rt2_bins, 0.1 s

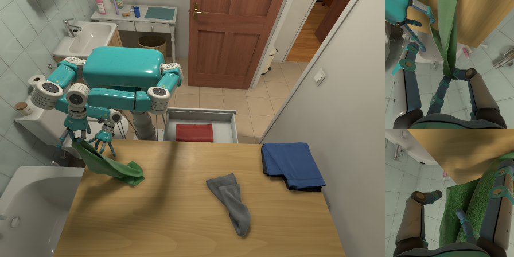R 451 -102 977, 79 -35 -50, 59 65 48, 42, tips 0 -28 123, 96 0 109, 0 27 123, -94 0 110. L 495 -97 1188, 38 -32 -87, 40 90 -16, 0, tips 0 11 123, 75 0 122, 0 -2 124, -75 0 122. Base. Camera 884 380 1881, -57 2 -82, -3 100 4

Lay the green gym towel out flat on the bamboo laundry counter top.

0 131 126 126 128 128 128 170 128 128 128 128 128 128 128 128 128 128 128 128 128 128 128 128 128 128 255 128 128 128 128 128 128 128 128 128 128 128 128 128 128 128
